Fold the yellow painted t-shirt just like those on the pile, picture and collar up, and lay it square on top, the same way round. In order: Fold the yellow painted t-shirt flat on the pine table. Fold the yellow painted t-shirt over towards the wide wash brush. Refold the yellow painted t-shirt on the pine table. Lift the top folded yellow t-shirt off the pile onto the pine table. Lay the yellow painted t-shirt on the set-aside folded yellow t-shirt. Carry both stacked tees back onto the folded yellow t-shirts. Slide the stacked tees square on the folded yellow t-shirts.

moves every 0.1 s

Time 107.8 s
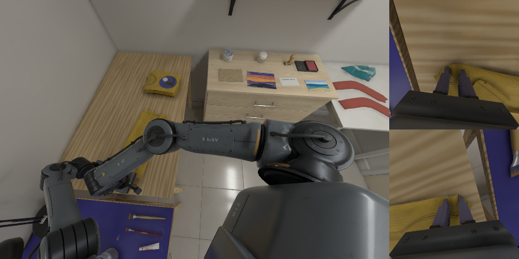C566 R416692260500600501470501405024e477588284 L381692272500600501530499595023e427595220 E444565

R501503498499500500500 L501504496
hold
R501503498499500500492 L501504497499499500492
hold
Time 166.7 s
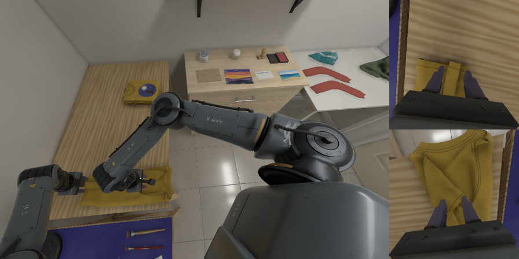C566 R431684260500600500507500400037e481582302 L353683257476597498493500600048e415583209 E444565

R500504499 L499509500
R501506498 L499514500
R501507498 L500515500
R500508498 L500512500
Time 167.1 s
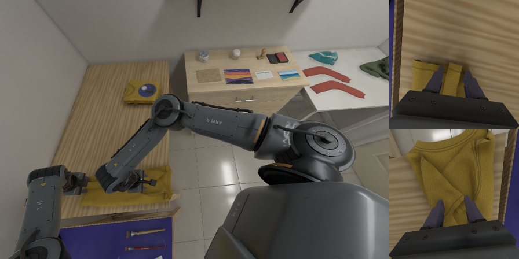C566 R431687259500600500507500400048e481583301 L353689257476597498493500600048e418588212 E444565

R500509498 L500509501
R500508498 L499506500
R501508498 L500504500
R501507498 L500501499500500500490
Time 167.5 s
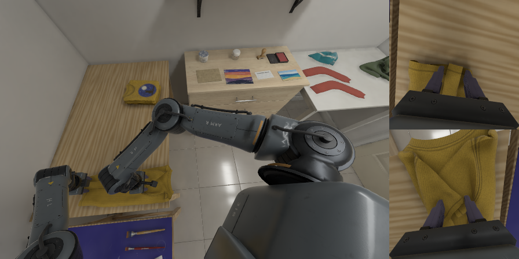C566 R431690258500600500507500400048e481586300 L353691258476597498493500600048e421592214 E444565

R500506498 L500500498500500500490
R500504499 L499499497500500500490
R500502500 L500499497
R500501500 L501499497500500500490
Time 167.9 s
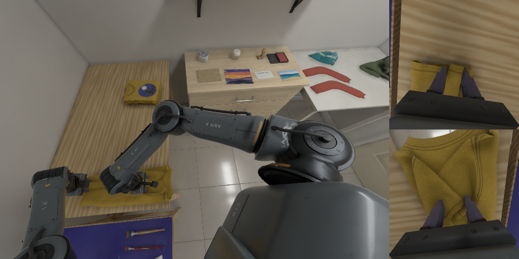C566 R431692258500600500507500400048e481587299 L353691256476597498493500600034e419591212 E444565

L500499497500500500490
L500499497500500500490
L501499497500500500490
L500499497500500500490
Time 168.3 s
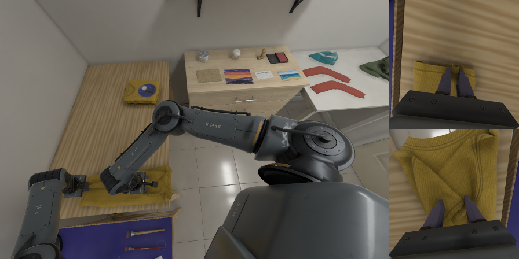C566 R431692258500600500507500400048e481587299 L353690255476597498493500600014e417589209 E444565

L500500498500500500491
L501500500500500500493
hold
L499500500500500500495
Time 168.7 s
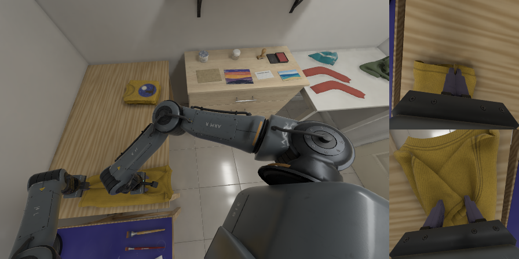C566 R431692258500600500507500400048e481587299 L353690255476597498493500600003e416588209 E444565

hold
hold
L501500500
hold
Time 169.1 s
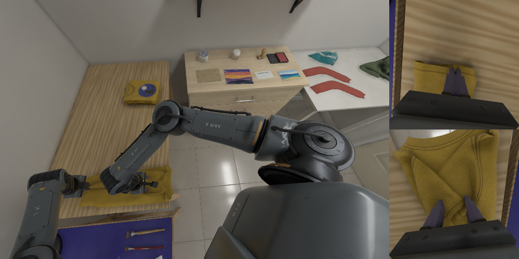C566 R431692258500600500507500400048e481587299 L353690255476597498493500600003e416588209 E444565

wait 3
R500501500
R500502500
R500502500
R500502500
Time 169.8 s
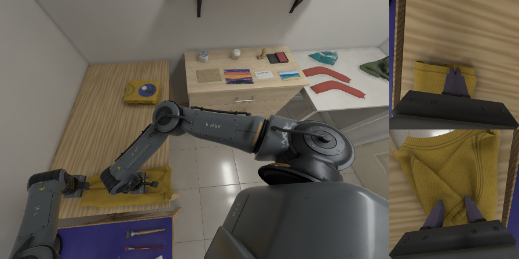C566 R431692258500600500507500400048e481587299 L353690255476597498493500600003e416588209 E444565

hold
R500502500
R500502500
hold
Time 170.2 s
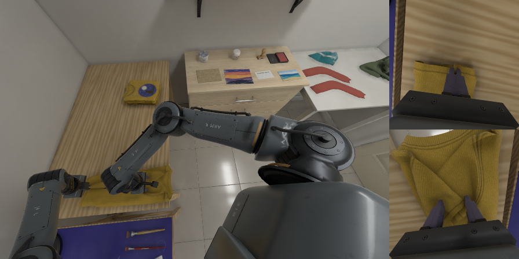C566 R431693258500600500507500400048e481588298 L353690255476597498493500600003e416588209 E444565

R500501499
hold
hold
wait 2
R501501500499500499500
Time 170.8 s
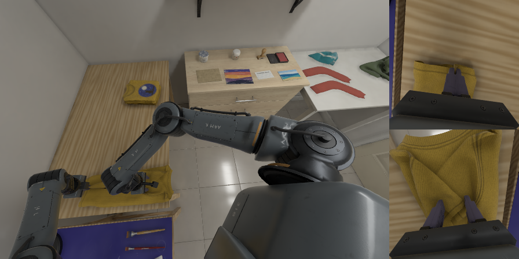C566 R431693258500600500507500400048e481588298 L353690255476597498493500600003e416588209 E444565

R501502500499500499490
R500501502500500500490
R500501503500500500490 L500500500
R500501504
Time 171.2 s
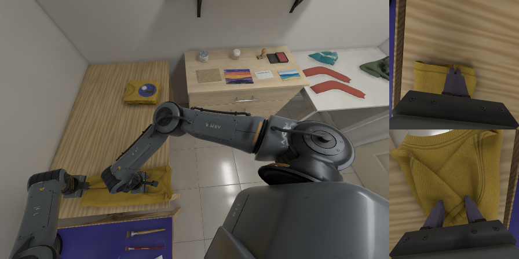C566 R431694259500600500507500400041e481588298 L353690255476597498493500600003e416588209 E444565

R500501505
R500500504500500500490
R500500504500500500490
R500501504500500500490
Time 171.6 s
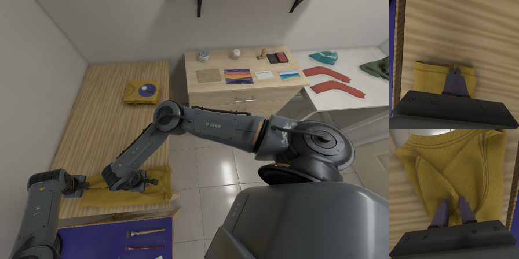C566 R431694261500600500507500400021e482588299 L353690255476597498493500600003e416588209 E444565

R500501504500500500490
R500500504500500500493
R500500504500500500491
R500501504500500500494
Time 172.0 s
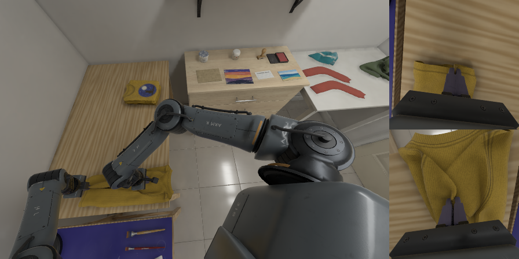C566 R431694262500600500507500400008e482588301 L353690255476597498493500600003e416588209 E444565

R499501504
R500500503
hold
hold
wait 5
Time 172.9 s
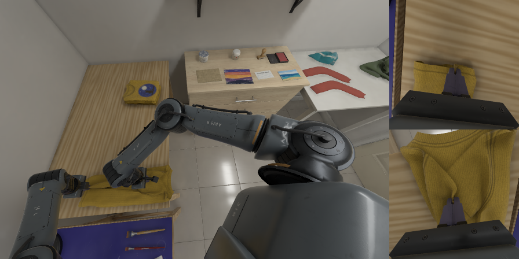C566 R431694264500600500507500400004e482588301 L353690255476597498493500600003e416588209 E444565

Le500505497
Le501508496
Le502508497
Le503507499
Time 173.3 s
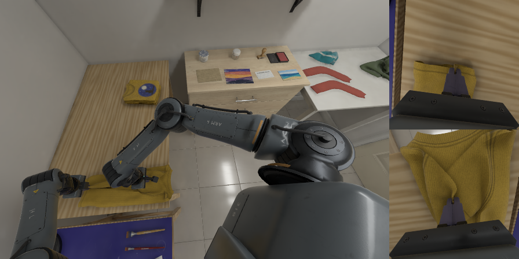C566 R431693263500600500507500400004e482587301 L353689255476597498493500600003e416590208 E444565

Le504508500
hold
R500501500 Le501507496
hold
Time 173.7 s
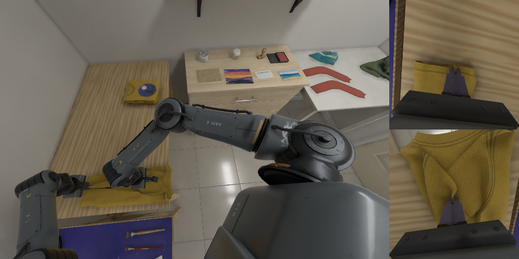C566 R431693264500600500507500400004e482588301 L353689255476597498493500600003e417594208 E444565

Le500506494
hold
Le499508491
hold
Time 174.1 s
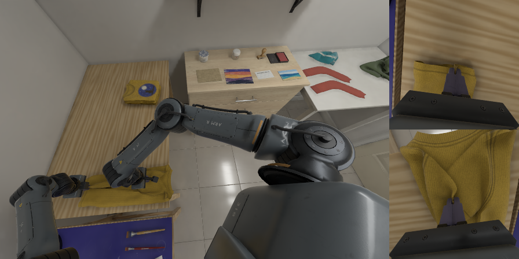C566 R431693264500600500507500400004e482588301 L353690255476597498493501600003e417597205 E444565

L500501500501500500500e498509489
Le499512487
L500500500e500513489
Le501512490
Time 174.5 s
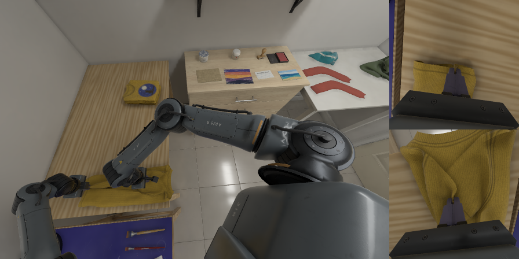C566 R431694264500600500507500400004e482588301 L353690255476597498493500600003e417601201 E444565

Le502514490
Le504515491
Le505516492
Le506516492
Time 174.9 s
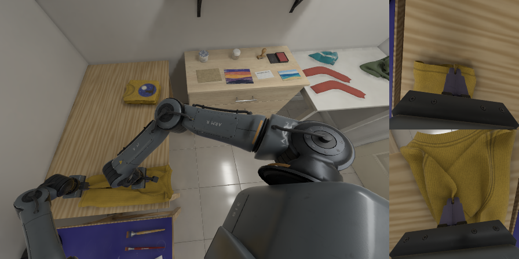C566 R431693264500600500507500400004e482588301 L353690255476597499493500600003e418607197 E444565

Le508517493
Le509518494
Le510518495
Le511517496
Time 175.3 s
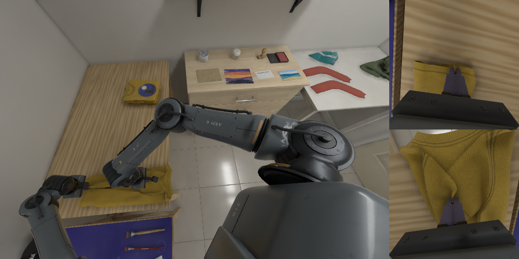C566 R431693264500600500507500400004e482588301 L353690255476597499493500600003e422614194 E444565

Le512516497
Le512515499
R500497501 L500499501
R500493501 L499498503500500501500
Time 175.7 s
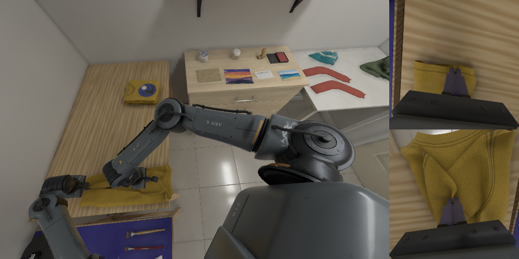C566 R431693264500600500507500400004e482587301 L353690255477597499493500600003e426620194 E444565

R499491502 L498496505
R499490502 L500496505500500501500
R500489502 L500496505
R500488502 L500496506500500501500
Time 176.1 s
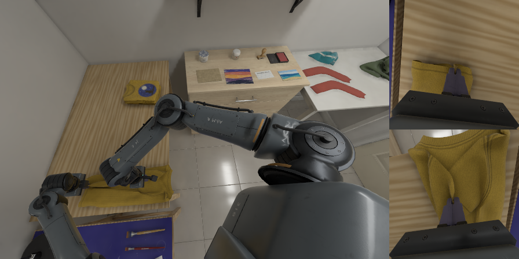C566 R431689264500600500507500400004e483585303 L353688257475597498493500600003e426619195 E444565

R499487503 L499495507
R499487503 L499496507500500501500
R500487504 L499496507500500501500
R500486505 L500495508500500501500
